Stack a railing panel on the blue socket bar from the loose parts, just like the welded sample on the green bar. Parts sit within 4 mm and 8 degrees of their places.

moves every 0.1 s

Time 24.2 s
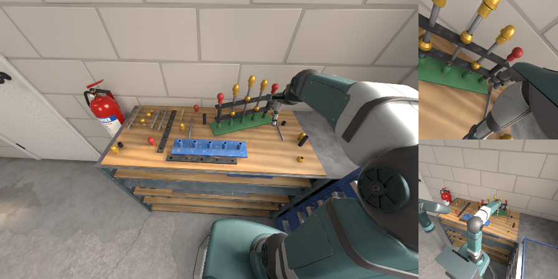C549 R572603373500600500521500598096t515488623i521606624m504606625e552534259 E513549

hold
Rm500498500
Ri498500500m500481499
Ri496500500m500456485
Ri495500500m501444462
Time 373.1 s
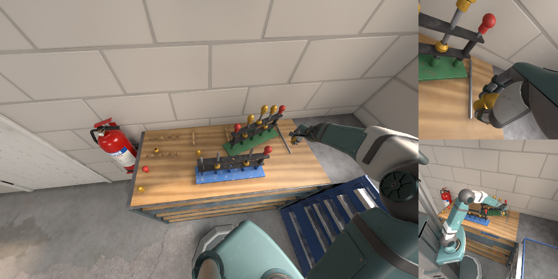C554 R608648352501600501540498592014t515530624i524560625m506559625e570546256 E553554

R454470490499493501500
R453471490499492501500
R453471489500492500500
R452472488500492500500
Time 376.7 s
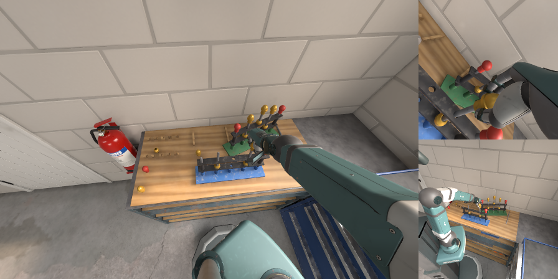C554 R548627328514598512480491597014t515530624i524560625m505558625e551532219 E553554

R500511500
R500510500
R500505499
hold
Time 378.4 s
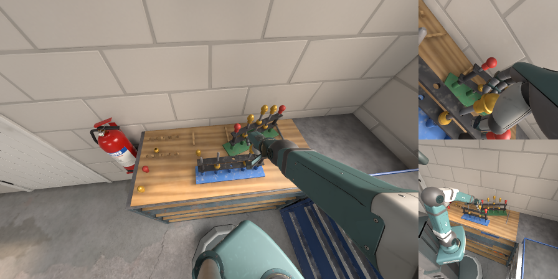C554 R548631328514598512480491597046t515516624i524577625m506577625e551532221 E553554

R508494501500502500500
R518488503500504500500
R529481505500507500500
R535476507500508500500
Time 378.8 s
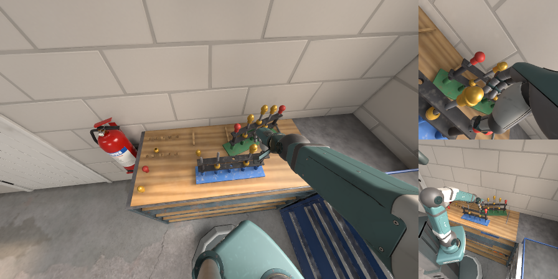C554 R554627330515598511485491598046t515516624i524577625m506577625e552532220 E553554

R532477505500508500500
R525482501501506500500
R510487492503504500500
R497490484504501501500
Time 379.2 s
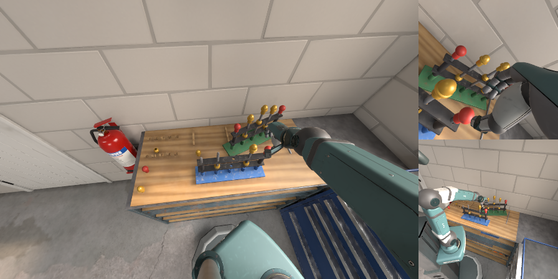C554 R563619329515598513494488599046t515516624i524577625m506577625e552532216 E553554

R491493480504500501500
R491495483504500501500
R494498490502500501500
hold
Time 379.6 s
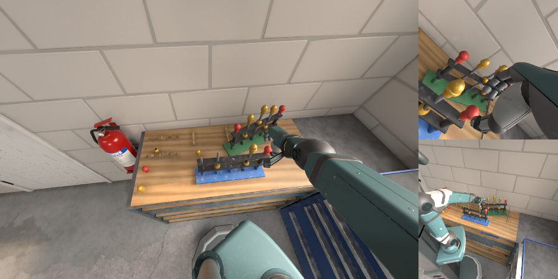C554 R560617323513598517494484598046t515516624i524577625m506577625e551532207 E553554

hold
hold
R500499500 B500500499
B500500493
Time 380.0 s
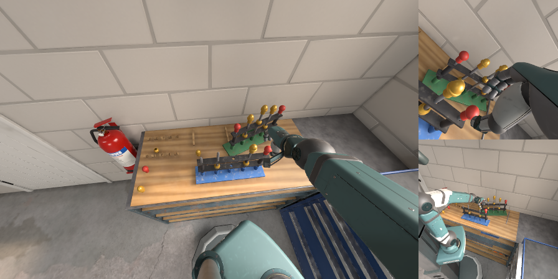C554 R560617323513598517494484599046t515516624i524577625m506577625e551532206 E553554

B500500480
B500500464
R501500499 B500500451
R501500499 B500500440
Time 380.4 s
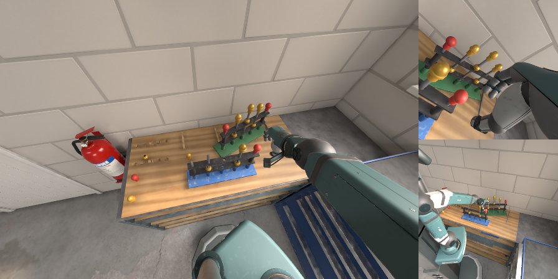C554 R560617323513598517494484599046t515516624i524577625m506577625e551532207 E553554

R501500500 B500500432
B500500427
R501500500 B500500425
B500500425
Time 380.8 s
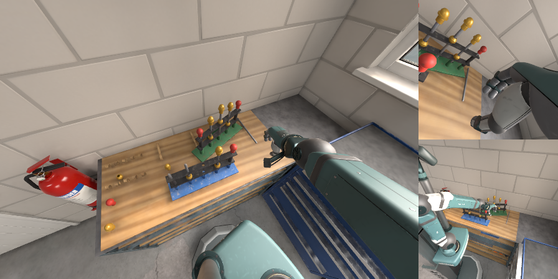C554 R560617323513598517494484599046t515516624i524577625m506577625e551532207 E553554

B500500429
B500500437
B500500447
B500500459
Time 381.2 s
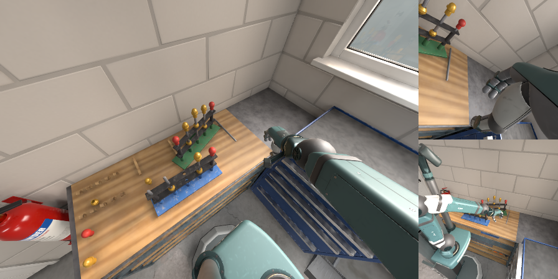C554 R560617323513598517494484599046t515516624i524577625m506577625e551532206 E553554

R499500500 B500500473
B501500488
R499500500 B507500498
B519500501
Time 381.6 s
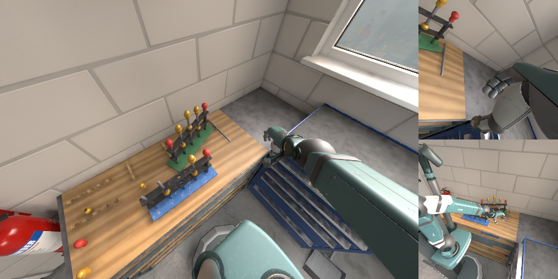C554 R560616323513598517494484598046t515516624i524577625m506577625e551532207 E553554

B533500501
B545500500
B555500500
B560500500
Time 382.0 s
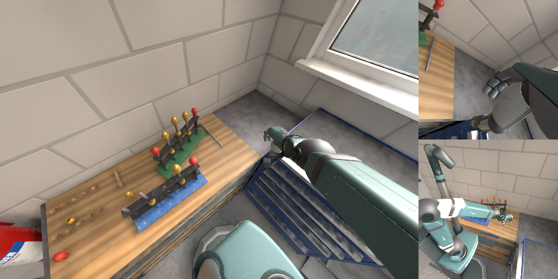C554 R560617323513598517494484598046t515516624i524577625m506577625e548532205 E553554

B562500500
B560500499
B554500499
B544500500
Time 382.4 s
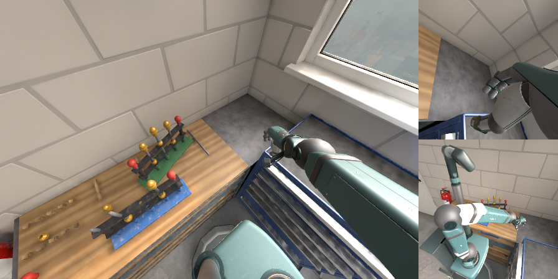C554 R560617323513598517494484599046t515516624i524577625m506577625e548532205 E553554

B532500500
B518500500
B506500503
B500500514
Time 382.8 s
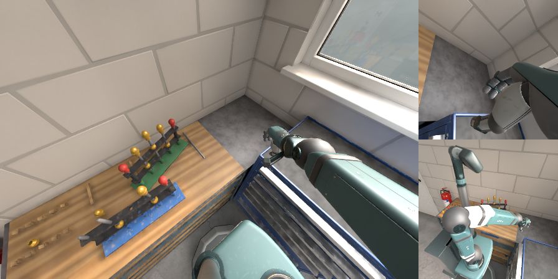C554 R560617323513598517494484599046t515516624i524577625m506577625e551532206 E553554

B499500529
R500500500 B500500543
B500500555
R499500500 B500500565
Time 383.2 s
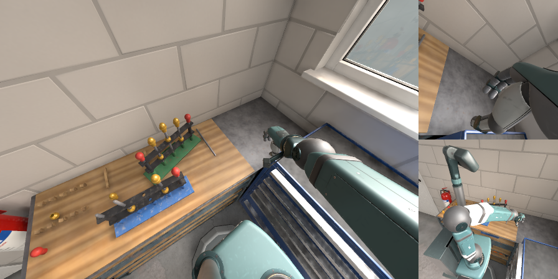C554 R560617323513598517494484599046t515516624i524577625m506577625e551532206 E553554

B500500572
B500500575
B500500575
B500500572
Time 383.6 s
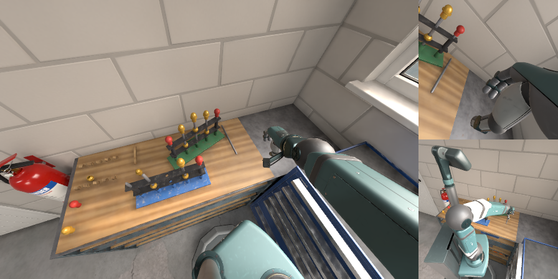C554 R560617323513598517494484599046t515516624i524577625m506577625e551532206 E553554

B500500566
B500500558
B500500546
B500500533
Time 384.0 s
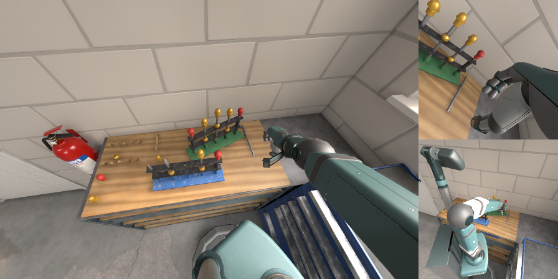C554 R560617323513598517494484599046t515516624i524577625m506577625e551532206 E553554

B499500518
R501500500
hold
hold
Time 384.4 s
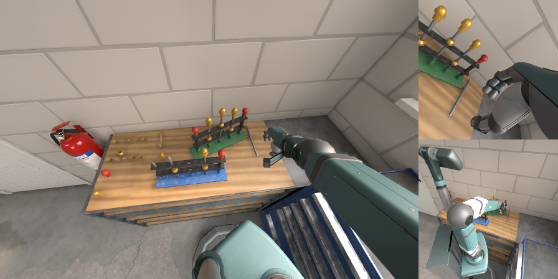C554 R560617323513598517494484599046t515516624i524577625m506577625e551532207 E553554

hold
hold
Ri500501500
Rt516508501i501511500m500505501
Rt541527494i502533495m500520503
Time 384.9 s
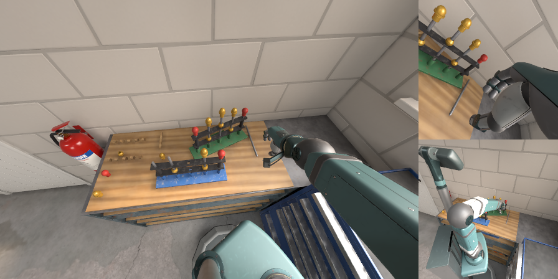C554 R560617323513598517494484599047t523519625i524583625m506580626e551532206 E553554

Rt552549478i503554482m499545498
Rt539564461i502550477m498560485
Rt503566454i501532480m498549480
Rt486546466i500513489m499528483
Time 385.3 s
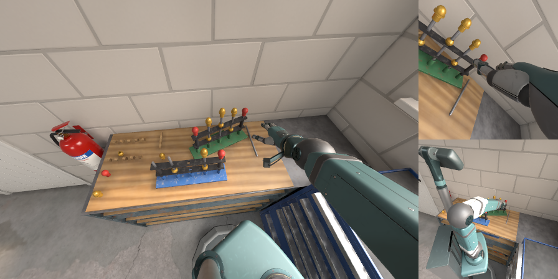C554 R560617323513598517494484599035t569590584i527638603m505642613e551532206 E553554

Rt486522483i500506494m499511491
Rt495503499i496493507m499500500
Rt498485510i491464524m499458518
Rt490470514i491430528m500411502
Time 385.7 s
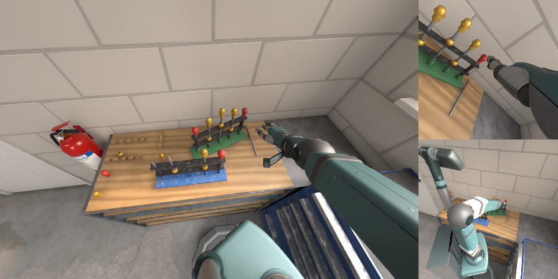C554 R560617323513598517494484599021t558599579i523631610m504639615e551532206 E553554

Rt477458509i495421516m502405466
Rt467455496i499441502m503438453
Rt476469493i500470496
Rt486482495
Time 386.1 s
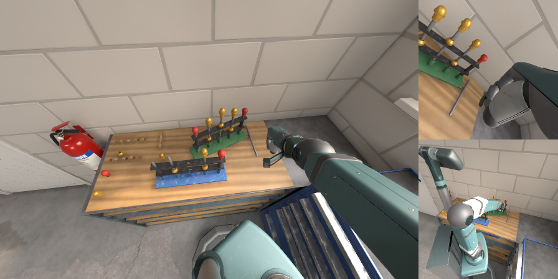C554 R560617323513598517494484599000t528551584i517553626m506544581e551532206 E553554

Ri500495499m500499494
R500501501t498498499m500500495
R501507507501500500500t498498499
R502514516502501501500t498499498i500499500
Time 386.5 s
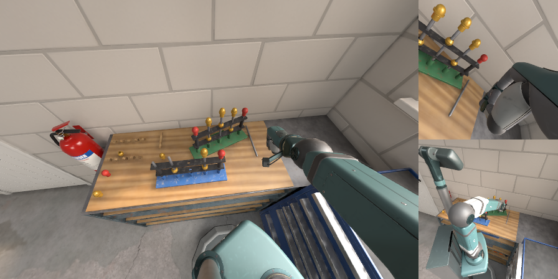C554 R560619325513598518494483598000t522545581i517548625m506544575e551532208 E553554

R503525526503502502500
R504533534505502502500
R504537537506502502500
R504537539506503502500
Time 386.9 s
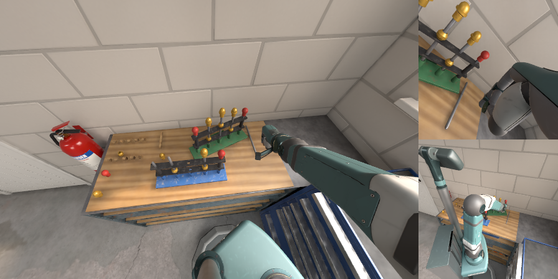C554 R561632340511597523498477597000t521544580i517547624m506544574e553533227 E553554

R504538539506503502500
R504539539507503503500
R504539539507503503500
R504539539507502502500
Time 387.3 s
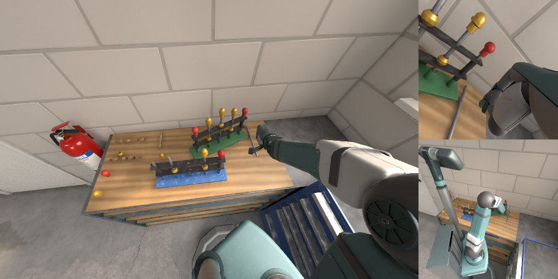C554 R563646354508595530503470595000t521544580i517547624m506544574e555540251 E553554

R504539538506502502500
R504540538506502503500
R504540537506502503500
R504540535506502502500
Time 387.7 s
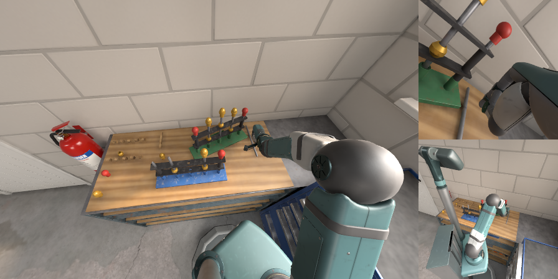C554 R564665372505593537507462592000t521544580i517547624m506544574e557554271 E553554

R504536529506502502500
R503531521
R501525512503501501500
R500519504
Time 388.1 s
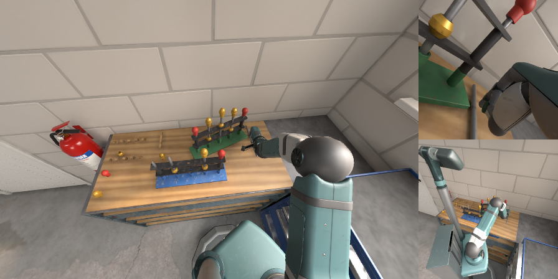C554 R565677380504591542510458590000t521544580i517547624m506544574e559567283 E553554

R500511500501500500500
hold
hold
hold
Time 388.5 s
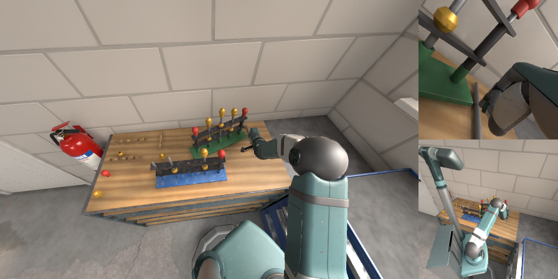C554 R565679380504591542510458590000t521544580i517547624m506544574e559570284 E553554

R500508500
R500517500
R500519500
R500515500
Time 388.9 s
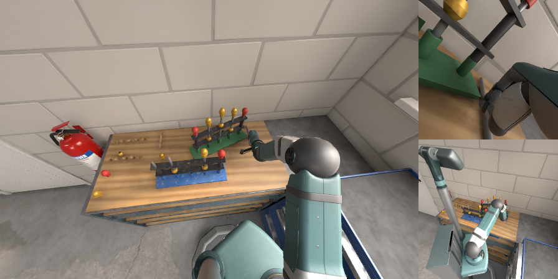C554 R565685380504591542510458590000t521544580i517547624m506544574e559573286 E553554

R500507500
hold
R500500500
hold
R502500500
R504500500
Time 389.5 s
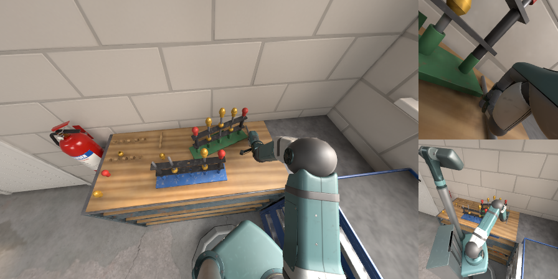C554 R565687381504591542510458590000t521544580i517547624m506544574e559575287 E553554

R505500500500501500500
R506499500
R506499501
R505500501500501500500
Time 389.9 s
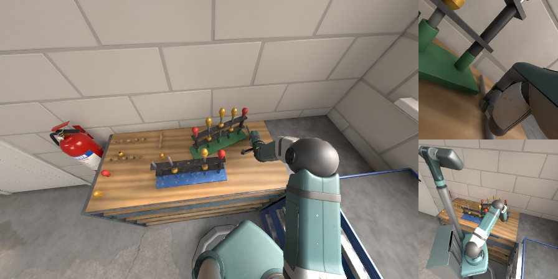C554 R568686381505591542511458590000t521544580i517547624m506544574e560575287 E553554

R505500501
R506500500
R506500500500501500500
R506500500
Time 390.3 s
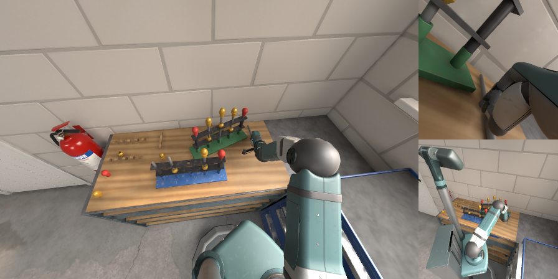C554 R570687381506591542512458590000t521544580i517547624m506544574e561575287 E553554

R505500501500501500500
R505500501
R505500500
R505500500500501500500
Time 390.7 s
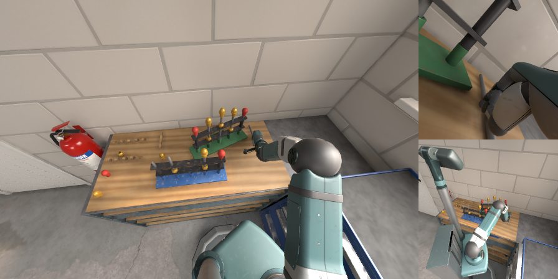C554 R572687381506591542513458590000t521544580i517547624m506544574e562576287 E553554

R505500500
R506500501500501500500
R506500500
R506500500500501500500
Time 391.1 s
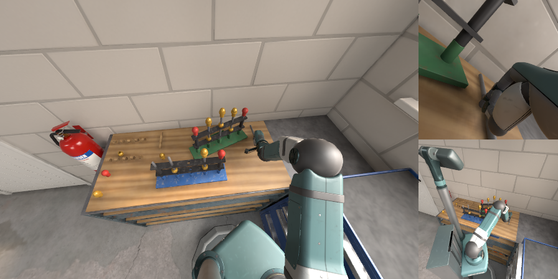C554 R574687382507591542514458590000t521544580i517547624m506544574e563576287 E553554

R505500500
R505500501500501500500
R506500501
R506499500500501500500
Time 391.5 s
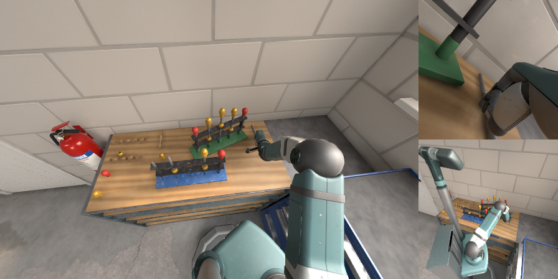C554 R576687382507591542515458589000t521544580i517547624m506544574e564576287 E553554

R505499500
R505499501500501500500
R505500501
R506500501
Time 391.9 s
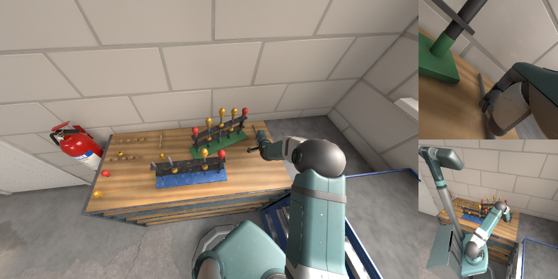C554 R578687382508591541516458589000t521544580i517547624m506544574e565576287 E553554

R506500500500501500500
R505500500
R505500500500501500500
R506500500
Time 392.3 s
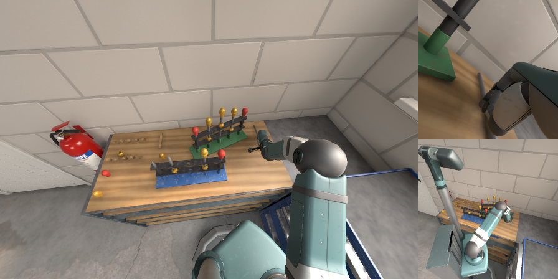C554 R581687382508591541517458589000t521544580i517547624m506544574e566577287 E553554

R506500500500501500500
R505500501
R505499501500501500500
R505499500
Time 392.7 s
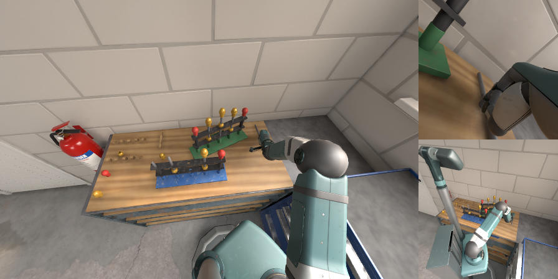C554 R583687383509591541518458589000t521544580i517547624m506544574e567577287 E553554

R505500500
R505498501
R502489500
R498480499
